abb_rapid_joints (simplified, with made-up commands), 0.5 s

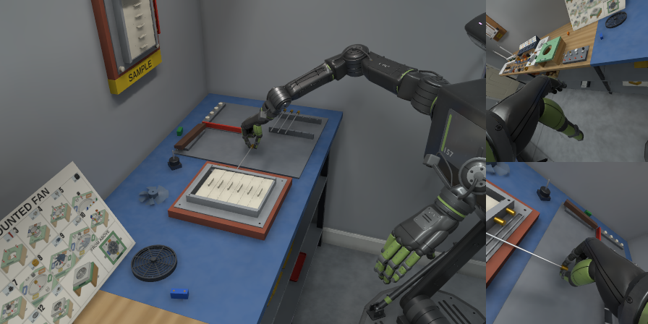R joints 104 80 -123 85 62 -50 66, 478 -585 855, 1 6 -100, 70 -71 -4, 0, tips 14 36 124, 16 57 126, 7 44 67, -10 40 60, -20 38 55. L joints 95 66 -71 124 74 -89 57, 441 250 1059, 0 0 -100, -100 0 0, 96, tips 15 12 123, 21 -106 124, 4 -106 125, -13 -107 122, -28 -104 102. Torso joints 381. Base. Camera 930 761 1744, -24 -79 -56, -95 31 -3
T_ROB_R: MoveAbsJ [104.1,80.0,-123.0,84.7,62.3,-49.6,66.2], v10, fine, tool0;
T_ROB_R: g_MoveTo 0.0;
T_ROB_R: Set_thumb [14.1,35.8,124.4];
T_ROB_R: Set_index [16.5,57.2,125.6];
T_ROB_R: Set_middle [6.6,43.5,66.7];
T_ROB_R: Set_ring [-9.9,40.0,60.0];
T_ROB_R: Set_little [-20.4,38.1,54.6];
T_ROB_L: MoveAbsJ [95.3,65.6,-71.1,124.3,73.8,-88.7,56.7], v10, fine, tool0;
T_ROB_L: g_MoveTo 96.0;
T_ROB_L: Set_thumb [15.1,12.0,123.1];
T_ROB_L: Set_index [21.1,-105.7,124.2];
T_ROB_L: Set_middle [4.0,-106.2,125.3];
T_ROB_L: Set_ring [-12.5,-106.9,121.5];
T_ROB_L: Set_little [-28.1,-104.4,102.2];
Set_torso [381.3];
Set_base [0.0,0.0,0.0];

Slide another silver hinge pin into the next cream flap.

T_ROB_R: MoveAbsJ [102.1,74.1,-121.9,84.5,61.3,-51.5,72.3], v100, fine, tool0;
T_ROB_R: Set_thumb [15.7,48.0,120.5];
T_ROB_R: Set_index [17.8,46.3,121.9];
T_ROB_R: Set_middle [6.6,43.5,66.5];
T_ROB_R: Set_ring [-10.2,40.2,60.3];
T_ROB_R: Set_little [-19.9,38.6,54.8];
